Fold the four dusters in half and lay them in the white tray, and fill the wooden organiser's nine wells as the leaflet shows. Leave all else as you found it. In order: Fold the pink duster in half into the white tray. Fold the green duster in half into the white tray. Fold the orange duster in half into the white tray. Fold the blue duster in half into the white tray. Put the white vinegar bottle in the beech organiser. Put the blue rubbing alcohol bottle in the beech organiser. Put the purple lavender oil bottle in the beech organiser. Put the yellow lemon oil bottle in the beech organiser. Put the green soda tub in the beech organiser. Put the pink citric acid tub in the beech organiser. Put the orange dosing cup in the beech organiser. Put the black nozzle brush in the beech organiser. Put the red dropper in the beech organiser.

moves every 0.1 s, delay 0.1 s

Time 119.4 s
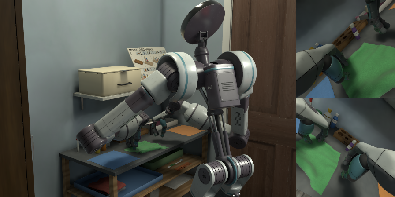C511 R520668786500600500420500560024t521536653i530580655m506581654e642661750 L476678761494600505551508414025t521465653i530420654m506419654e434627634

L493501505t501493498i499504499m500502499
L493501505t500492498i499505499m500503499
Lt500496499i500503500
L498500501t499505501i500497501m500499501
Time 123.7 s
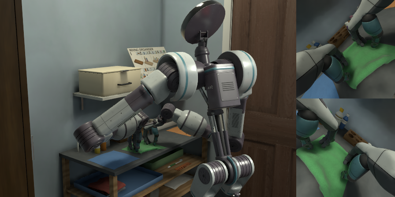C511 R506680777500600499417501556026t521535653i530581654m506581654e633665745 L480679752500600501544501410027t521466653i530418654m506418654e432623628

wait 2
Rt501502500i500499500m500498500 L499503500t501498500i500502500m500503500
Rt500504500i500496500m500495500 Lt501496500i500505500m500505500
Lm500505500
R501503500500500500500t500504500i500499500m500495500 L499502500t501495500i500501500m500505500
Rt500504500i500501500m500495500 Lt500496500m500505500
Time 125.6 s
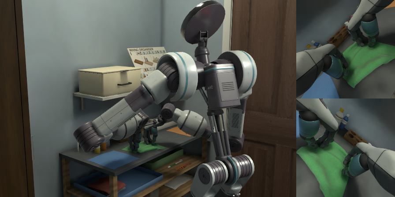C511 R506680777501600499417501556005t521546654i530581655m505561655e633665745 L481679752500600501544501410000t522448652i530424654m506437654e432623628

Rt500510499 L499503500
R500503501t501508497i500497499m501498499 Lm500501500
Rt501512496i500495499m501497499
Rt501511496i500494499
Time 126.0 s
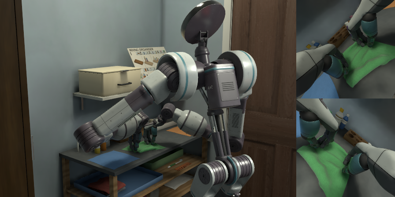C511 R507680777501600499417501556000t521551654i530580654m506560654e633665745 L480679752499600501544501410000t522446651i530425654m506437654e432623628

R499503501 Lm500501500
Rm500498499 L500503499i500501500
R500503500 Lt500498500
hold
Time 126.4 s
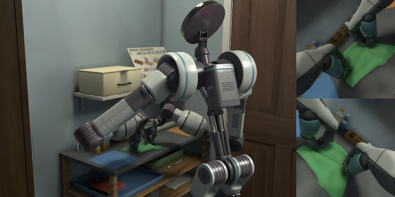C511 R506681777500600499417501556000t523558652i530576653m506558654e633665745 L480679752499600501544501410000t522446651i530426654m506437654e432623628

R501504500 Lm500502499
Lt500498499i500502499
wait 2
R500503500
L500503499
R500504500
hold
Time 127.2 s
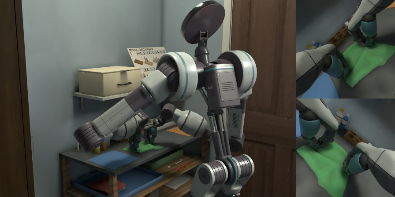C511 R506681777500600499417500556000t523558652i530576653m506558654e634665744 L480679752499600501544501410000t523445651i530426653m506438653e432623628

hold
R501498500t499501499m500501500 L500497499t499500500i500501500m500501500
R501493500t498491501i500504500m500510501 L500490499t499509501i500496500m500492501
R500491500t498476502i500509501m500519502 L501488499t499521502i500489501m499480501
R500493500500499500500t499478502i500512501m499530504 L503491498t499525502i500486501m500476501
R501497500500496499500t499479501m500518500 L506496497m501484500
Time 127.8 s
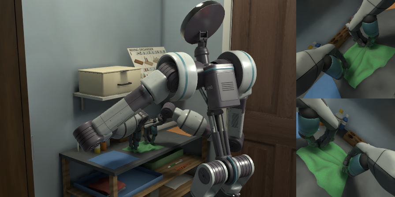C511 R506678777500600499417501556014t522543653i530582654m506573655e633665745 L480676752499600501544501410018t522459653i530419654m505424654e432622628

R501498501500493499500m500510498 L507498497m501492500
L507501497499495500500
R501501500499498500500 L506501497499491500500
R501502499499499500500 L504501497499493500500
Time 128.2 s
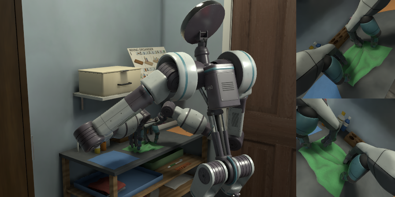C511 R507677777501600500414501550039t521529654i530588654m506588654e634663748 L483675751500600500546501411040t521472653i530412654m506412654e433624629

R500502500500498500500 L503502499500497500500
hold
hold
R500501499
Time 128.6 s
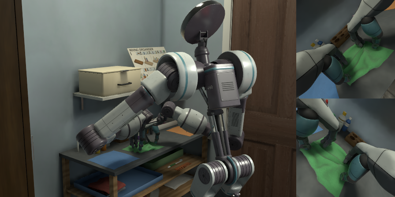C511 R507678777501600499412501548040t521528654i530588654m506588654e634663748 L484675750500600500552500415040t521472653i530412654m506412655e435627630

hold
hold
hold
R499503501 L499504500
R498506502 L498507501
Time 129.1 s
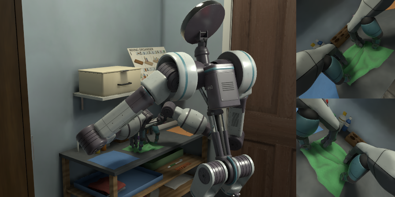C511 R507678777501600499412501548040t521528654i530588654m506588654e634663748 L484675750500600500552500415040t521472653i530412654m506412655e435627630

R497507502 L498509502499499500500
R497506502 L498508502
R499504501
hold
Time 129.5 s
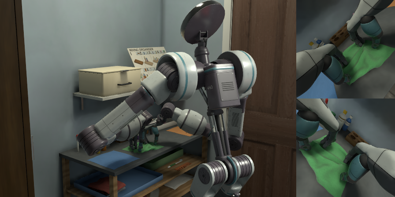C511 R506680778501600499412501548040t521528654i530588654m506588654e634663748 L483679751500600499553500415040t521472653i530412654m506412655e435628630

R500502500m500501501 L500501500
Lt500501500
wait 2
Rt501500499m500502501
R500503500 L500502500
L500503500
R501504500m500503501
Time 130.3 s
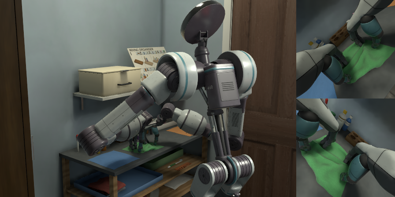C511 R506681778501600500412501548039t522528653i530588654m506587654e634663748 L483679751500600499553499415040t521472653i530412654m506412655e435628630

Rt500500501i501500501
Lt501502500
Rt500502500i500499500m500500501 L500504500i500500501
Rt500506499i500495499m500497500
Rt500505499i500496499 L500503500
